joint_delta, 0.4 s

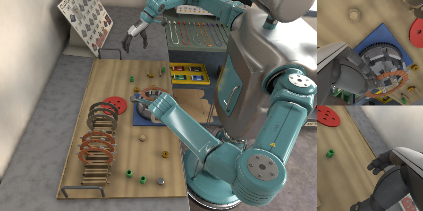R joints 97 66 -86 111 76 -58 24, 535 -270 971, 0 0 -100, 91 42 0, 79, tips 15 0 124, 24 94 125, 6 94 125. L joints 93 58 -91 114 114 -55 139, 449 96 971, 1 -98 -20, 9 -20 98, 0, tips 15 -40 124, 16 -53 126, 7 -45 63. Torso joints 262. Base. Camera 508 676 1552, -8 -69 -72, -100 4 8

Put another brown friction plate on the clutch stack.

R500500500500500500500501t500500500i500500500m500500500 L492499495502489511505500t501491497i502509496 B500500500
